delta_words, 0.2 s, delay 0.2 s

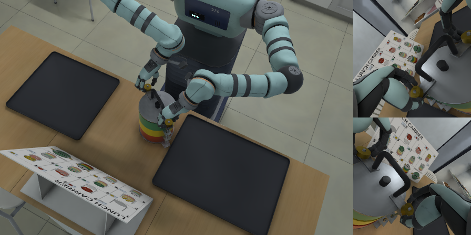R -26 942 660, 0 100 0, -82 0 -58, 27, tips 13 19 105, 20 59 105, 6 59 105. L 51 941 517, 0 100 0, 89 0 46, 26, tips 13 -20 104, 20 -59 105, 5 -59 105. Base. Camera 1125, 7 87 49, 100 -8 0

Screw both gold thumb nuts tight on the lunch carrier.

R left 1 up 1 away 1 ccw 30 close 8t500505500i500496500m499495500 L left 1 up 1 away 1 ccw 23 close 8t500496500i500505500m500505500 B500500500
